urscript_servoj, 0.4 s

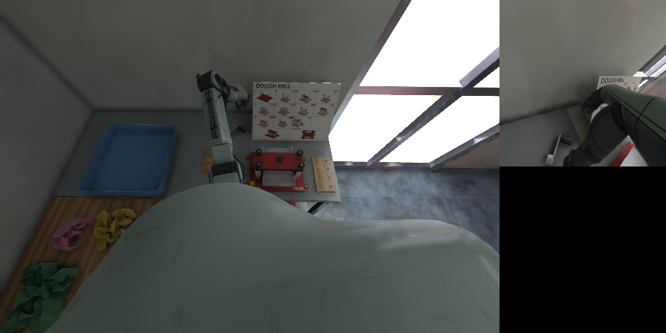R joints 8 35 77 -29 -88 61, 754 -181 1004, 12 5 -99, 31 -95 -1, 99, tips 19 -3 149, 30 115 150, 8 115 150, -13 49 80. Torso joints 739. Base. Camera 90 -21 1699, 43 -16 -89, -34 -94 0
servoj([0.1382, 0.6066, 1.3355, -0.5106, -1.5287, 1.0692])
rq_move(35)
set_thumb([0.019, -0.003, 0.149])
set_index([0.030, 0.115, 0.150])
set_middle([0.008, 0.115, 0.150])
set_ring([-0.013, 0.049, 0.080])
set_torso([0.739])
set_base([0.000, 0.000, 0.0000])

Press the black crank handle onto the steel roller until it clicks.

servoj([0.1364, 0.5679, 1.0448, -0.5427, -1.2305, 1.2405])
rq_move(36)
set_thumb([0.020, -0.003, 0.149])
set_base([0.000, 0.000, 0.0001])
